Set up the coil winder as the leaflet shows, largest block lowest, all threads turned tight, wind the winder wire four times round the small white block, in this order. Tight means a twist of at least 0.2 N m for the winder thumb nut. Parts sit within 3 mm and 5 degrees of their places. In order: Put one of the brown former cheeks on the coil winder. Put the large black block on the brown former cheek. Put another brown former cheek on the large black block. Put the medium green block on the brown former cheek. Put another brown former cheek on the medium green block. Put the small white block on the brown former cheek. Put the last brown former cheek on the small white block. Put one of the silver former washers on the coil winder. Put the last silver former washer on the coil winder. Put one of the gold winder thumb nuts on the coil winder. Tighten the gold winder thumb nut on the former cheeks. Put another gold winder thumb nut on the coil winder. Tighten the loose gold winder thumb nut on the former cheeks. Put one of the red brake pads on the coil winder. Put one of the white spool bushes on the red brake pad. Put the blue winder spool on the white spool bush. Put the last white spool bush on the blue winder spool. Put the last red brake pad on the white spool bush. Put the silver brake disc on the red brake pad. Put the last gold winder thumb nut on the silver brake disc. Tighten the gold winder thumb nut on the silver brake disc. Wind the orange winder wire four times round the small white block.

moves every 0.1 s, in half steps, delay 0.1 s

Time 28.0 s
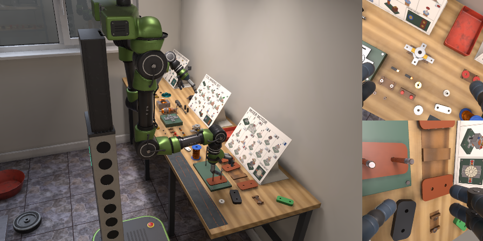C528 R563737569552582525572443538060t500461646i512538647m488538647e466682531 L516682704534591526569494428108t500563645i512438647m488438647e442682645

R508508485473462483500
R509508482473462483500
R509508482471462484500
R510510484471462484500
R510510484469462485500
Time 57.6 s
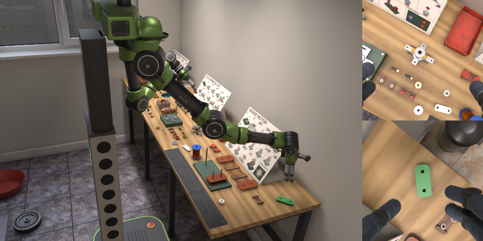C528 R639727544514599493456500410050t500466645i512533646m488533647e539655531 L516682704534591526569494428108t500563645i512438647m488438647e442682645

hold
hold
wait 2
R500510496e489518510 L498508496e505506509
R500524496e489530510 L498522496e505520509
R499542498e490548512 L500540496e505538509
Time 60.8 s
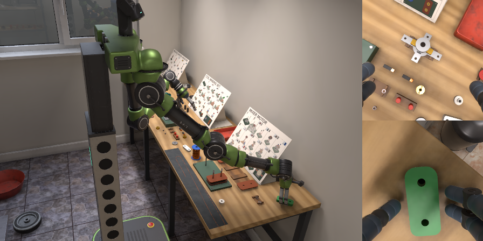C528 R639764544514599493456500410050t500466645i512533646m488533647e542682531 L516712704534591526569494428108t500563645i512438647m488438647e442712645

R501508497500500500500i500500501m500499500
Rt500504500i500495500m500495500
Ri500495500
Rt500504501i500495500m500495500
Rt500504500i500495500m500495500
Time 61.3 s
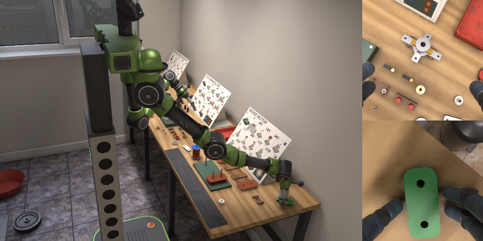C528 R639764544514599493456500410044t500469645i512530647m488532647e543681531 L516712704534591526569494428108t500563645i512438647m488438647e442712645

Rt500504500i500495500m500495500
Rt500505500i500495500m500499500
Rt500505500i500495500
Rt500502500i500495500
Rt500503499i500496499m500496500
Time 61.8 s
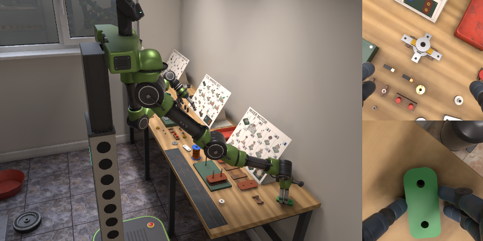C528 R639764544514599493456500410036t500475646i512525647m488531646e543681531 L516712704534591526569494428108t500563645i512438647m488438647e442712645

Rt500509497i500492497m500491498
Rt500514495i500488496m500486497
Rt500514495
Rt500514496i500486496m500492499
Ri500485496m500493499
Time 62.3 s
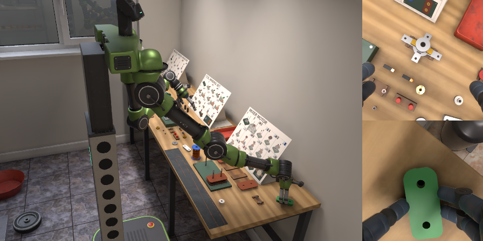C528 R639764544514599493456500410031t500477644i512524646m488526645e543681531 L516712704534591526569494428108t500563645i512438647m488438647e442712645

hold
hold
R499488498
R494470501500496500500
R468456512500486500500t500511497i500487496m500494499
R434452525500476500500t500508498i500488497m500496500 L498500496
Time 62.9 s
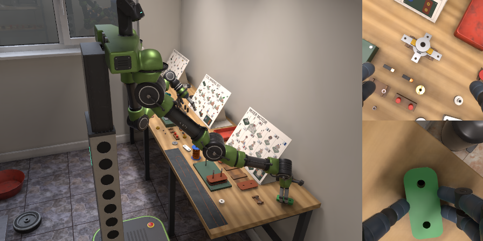C528 R639762545514599493457500410031t500477645i512524647m488526646e541683531 L516712704534591526569494428108t500563645i512438647m488438647e442712645

R404454537500470500500t500509497m500495499
R388456541500468500500t500511496i500487496m500494498
R381460544500468500500t500513496i500486496m500493498
R377464546499470503500i500485495m500492498
R376468547499472503500t500513496
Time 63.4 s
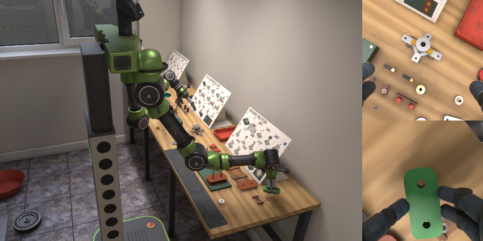C528 R620752553517599496476500403031t500477645i512524647m488526646e523698533 L516712704534591526569494428108t500563645i512438647m488438647e442712645

R376468547499472503500
R376468547501472502500
R376468547501472502500
R376470547501472502500
R376472547499472503500
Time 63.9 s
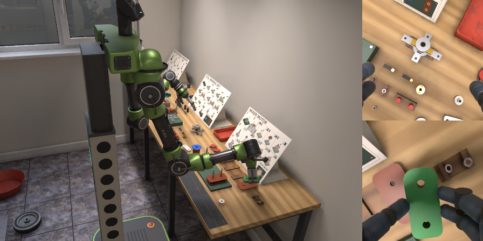C528 R595745563517599498495499400031t500477645i512524646m488526646e503707535 L516712704534591526569494428108t500563645i512438647m488438647e442712645

R376474547499470503500
R374476548499470503500
R376478547501468502500
R377480546501468502500
R393488541501468502500
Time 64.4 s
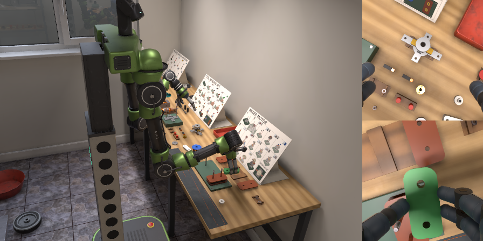C528 R570739573516599501515499401031t500477645i512524646m488526646e486712535 L516712704534591526569494428108t500563645i512438647m488438647e442712645

R411498533501470502500
R443512521501478502500
R469522510t500511497i500487496m500495499
R489522501t500508498i500488497m500496500
hold
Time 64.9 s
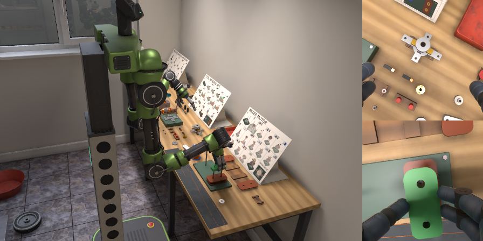C528 R556740579515599504531499405031t500477645i512524646m488526646e475712534 L516712704534591526569494428108t500563645i512438647m488438647e442712645

hold
Rm500496499
hold
hold
hold
hold
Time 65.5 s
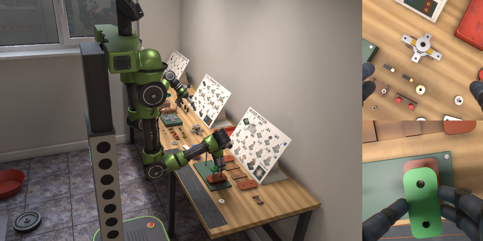C528 R556741579515599504531499405032t500476645i512524647m488526646e475712533 L516712704534591526569494428108t500563645i512438647m488438647e442712645

R498500496
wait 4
R499502498496500502500
R498502496495500503500
R499506498
R500510496
R500512496
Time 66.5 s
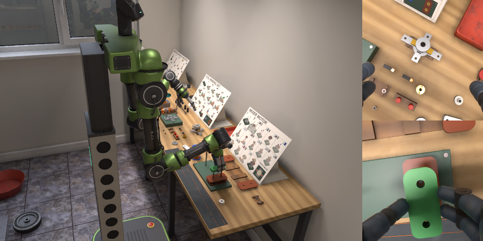C528 R555741579514599502531497405032t500476645i512524647m488526646e476712534 L516712704534591526569494428108t500563645i512438647m488438647e442712645

R500512496
hold
hold
hold
hold
R499522498
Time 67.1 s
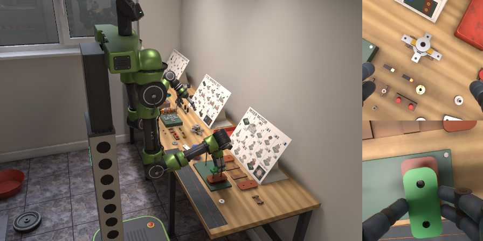C528 R556743579514599502531497405032t500476645i512524647m488526646e475712534 L516712704534591526569494428108t500563645i512438647m488438647e442712645

R499540498
R498556496
R498560496t500507498i500491497m500497499
R498552496t500502500i500497500m500499500
R499538498t500499500i500501500m500501500
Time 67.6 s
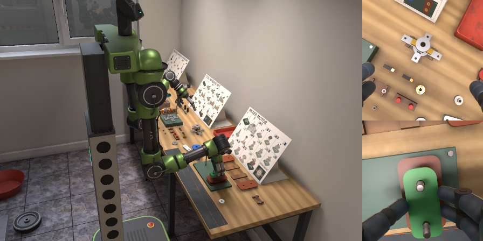C528 R555751579514599501531497405032t500476645i512524647m488526646e474712533 L516712704534591526569494428108t500563645i512438647m488438647e442712645

R501522497t500498500i500502500m500502500
Rt500497500i500503500m500504500
Rt500496500i500504500m500505500
Rt500495500i500504500m500503500
Rm500501500
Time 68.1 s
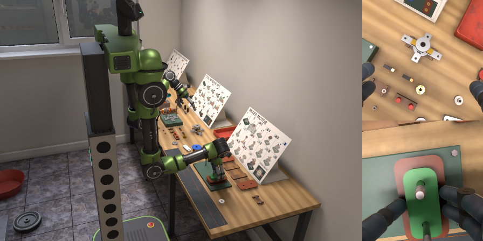C528 R556755579514599502531497405040t500472645i512528647m488530647e473712533 L516712704534591526569494428108t500563645i512438647m488438647e442712645

hold
hold
Rt500499500
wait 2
R498482496
R499460498t500496500i500504500m500504500
R505430497500498500500t500487500i500513500m500512500
